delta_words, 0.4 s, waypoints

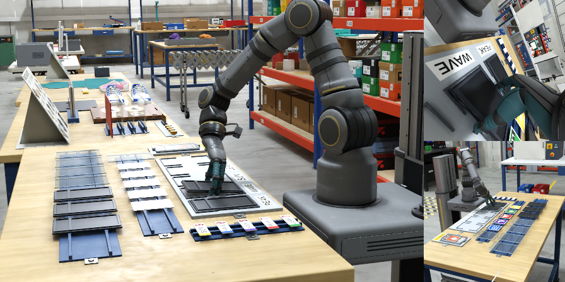R -11 408 1463, -25 97 -4, 22 2 -97, 79, tips 13 -6 104, 17 87 105, 3 86 105. Base. Camera 423, 0 20 98, 100 2 0

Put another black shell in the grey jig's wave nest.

R right 2 down 3 tipnear 2 close 15t500501500i500500500 B500500500
